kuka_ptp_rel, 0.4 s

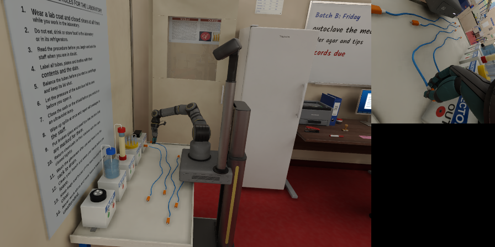R joints -98 -71 -118 73 -35 77 -128, 407 -305 57, 20 -18 -96, -13 97 -21, 7, tips 14 30 105, 20 48 105, 6 51 106. Torso joints 517. Base. Camera 123 1341 813, 3 -94 -34, -100 -4 5

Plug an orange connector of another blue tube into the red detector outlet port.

PTP_REL {A1 -5.25, A2 -2.23, A3 -1.02, A4 -7.01, A5 -0.70, A6 3.35, A7 0.17}
GRIP(0.0)
